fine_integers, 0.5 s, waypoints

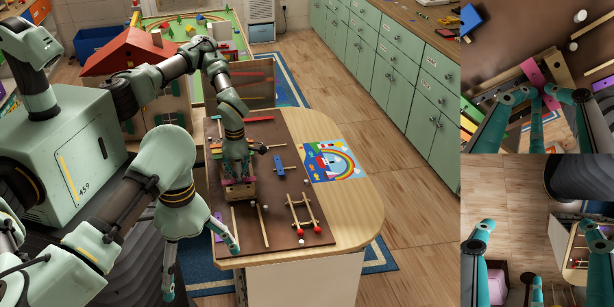R 428 -148 298, 0 0 -100, 0 100 0, 142, tips 0 -82 147, 71 41 147, -71 41 147. L 320 363 60, 1 -3 -100, 45 -89 3, 7, tips 0 22 146, 6 -4 146, -4 -4 146. Base. Camera 701 -541 863, -33 74 -59, 93 35 -7
42756,-14792,29829,2,-31391,17,14210,0,-8182,14668,7068,4080,14675,-7070,4080,14674,32027,36299,6046,30219,7269,39,742,0,2200,14616,574,-413,14551,-450,-405,14575,0,0,0

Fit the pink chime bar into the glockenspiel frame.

42715,-14775,29854,3,-31404,0,14210,0,-8180,14669,7067,4079,14675,-7068,4079,14675,31731,36801,6992,30217,7270,56,3306,0,2600,14616,2225,-1253,14617,-2204,-1247,14647,1,-1,1
